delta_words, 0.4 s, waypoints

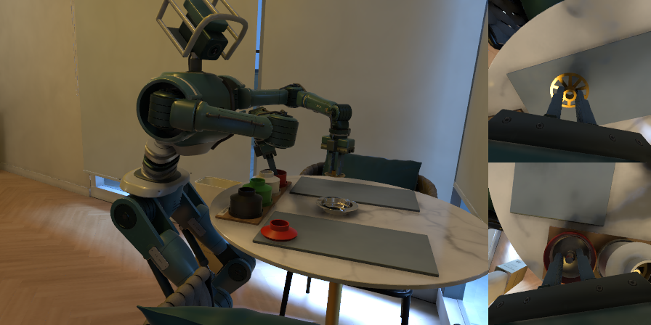R 123 360 1336, 32 95 2, 5 0 -100, 26. L 345 346 1360, 0 100 0, 67 -1 -74, 23. Base. Camera 1159, 1 24 97, 100 -4 0

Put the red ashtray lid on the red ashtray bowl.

R left 1 up 69 near 38 cw 3 tipleft 2 open 14 L left 80 up 23 away 1 tipaway 0 close 4 B500500500
